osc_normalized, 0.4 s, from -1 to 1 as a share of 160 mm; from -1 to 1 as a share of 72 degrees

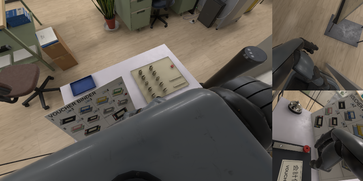R 202 -31 823, 2 1 -100, 40 92 2, 38, tips 17 20 124, 26 74 125, 6 74 124, -13 41 66. L -86 326 582, 69 -11 -72, 56 -54 62, 96, tips 17 13 122, 29 -106 123, 6 -107 125, -18 -107 121. Base. Head -25 66. Camera 104 -24 1501, 37 -17 -91, -42 -91 0

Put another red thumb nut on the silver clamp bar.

[0.314, -0.581, 0.166, -0.002, 0.002, -0.137, 0.21, 0.000, 0.000, 0.000, 0.000, 0.000, 0.000, 0.000, 0.000, 0.000, 0.000, 0.000, 0.000, 0.000, 0.000, 0.000, 0.000, 0.000, 0.000, -1.00, 0.000, 0.000, 0.000, 0.000, 0.000, 0.000, 0.000, 0.000, 0.000, 0.000, 0.000, 0.000, 0.000, 0.000, 0.000, 0.000, 0.000]
